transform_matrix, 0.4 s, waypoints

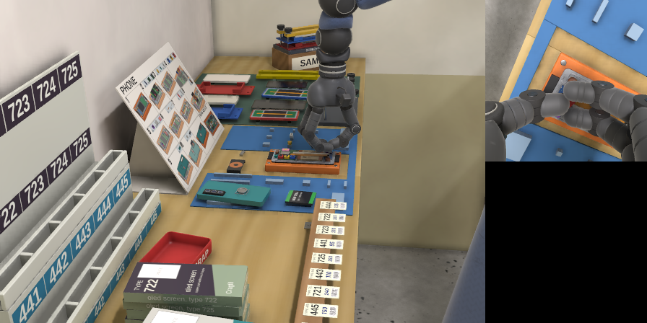R 717 -351 45, -1 4 -100, 52 85 3, 0, tips 0 -8 158, 15 7 159, -15 9 159. Camera -144 774 657, 65 -64 -41, -71 -70 -4
matrix: -0.852 0.523 -0.006 0.717 0.523 0.852 0.042 -0.351 0.027 0.033 -0.999 0.045; gripper: 0.000; thumb: 0.000 -0.008 0.158; index: 0.015 0.007 0.159; middle: -0.015 0.009 0.159

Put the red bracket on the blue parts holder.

matrix: -0.852 0.523 -0.007 0.742 0.523 0.852 0.042 -0.417 0.028 0.032 -0.999 0.053; thumb: 0.000 -0.007 0.157; index: 0.015 0.006 0.158; middle: -0.015 0.007 0.159
